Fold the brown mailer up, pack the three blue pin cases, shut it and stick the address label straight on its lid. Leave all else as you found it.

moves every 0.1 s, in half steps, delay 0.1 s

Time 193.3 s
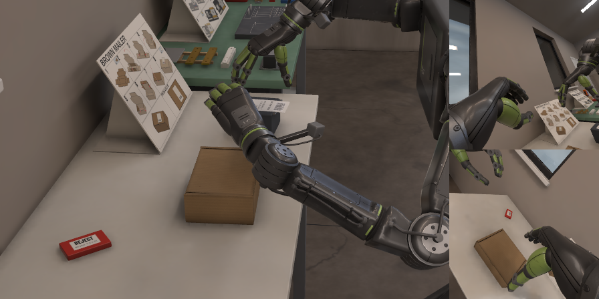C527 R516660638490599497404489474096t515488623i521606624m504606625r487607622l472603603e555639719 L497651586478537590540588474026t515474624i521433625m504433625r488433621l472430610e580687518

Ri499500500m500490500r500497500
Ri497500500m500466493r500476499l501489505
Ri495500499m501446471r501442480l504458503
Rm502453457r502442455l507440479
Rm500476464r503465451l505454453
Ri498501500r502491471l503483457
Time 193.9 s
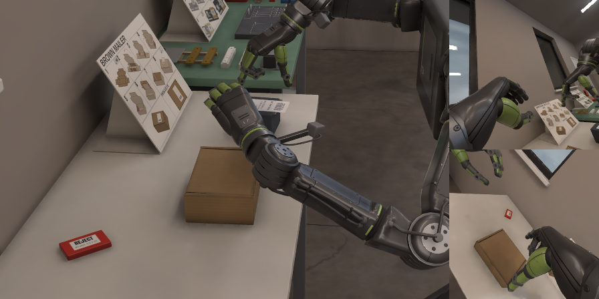C527 R516659638490599497404489474075t515488623i517605624m505550597r489548599l476556604e555639719 L497651586478537590540588474026t515474624i521433625m504433625r488433621l472430610e580687518

Rm501498493l500499481
Rm501500494r500500498l500501494
Rr500501495
hold
Rl500500499
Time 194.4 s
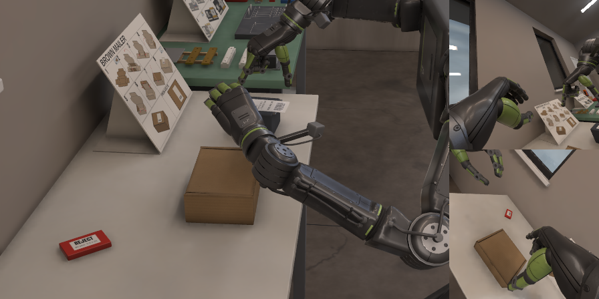C527 R516659638490599497404489474072t515488623i515606624m506544574r490540567l479539561e555639719 L497651586478537590541588474026t515474624i521433625m504433625r488433621l472430610e580687518

R501500504t500508502i500496502 L501498502498500501500t500505500i500495500m500495500r500494500l500495500
R491516527500506513500t500518502i500488502 L497510502487504500500t500517500i500483500m500485500r500484500l500483500
R479536557500512528500t500516501i500488501 L494522502474508500500t500524500i500477500m500479500r500478500l499478498
R474544574499516534500t500511500i500487500 L491528502470510501500i500482500m500483500r500482500l500484498
R473548575499516534500t500511500i500489500 L490528503469510499500m500490500
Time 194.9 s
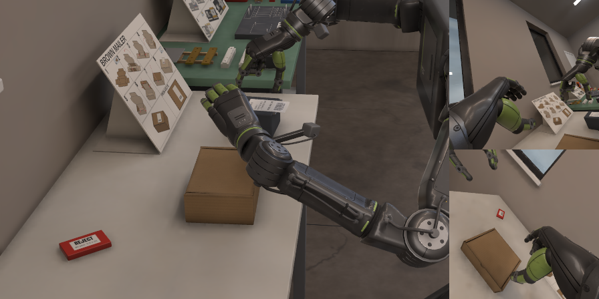C527 R513663644480598498405480478051t515503625i515594626m506544574r490540566l479539560e559643724 L496654586481545587539585465056t515489625i521417626m504419625r488417622l472413609e578684516

R475548571500514533500t500513500i500488500 L490528503469510499500t500503500
R473548569500514533500t500512500i500488500 L490530500469510499500m500498500
R476546570500516536500t500509500i500488500 L492530499469510499500
R483548569500516536500t500501500i500497500e559536535 L490530500469510499500
R506546566500516536500t501512497i501487497m500500498r500500498l500500498 L491530502469510499500
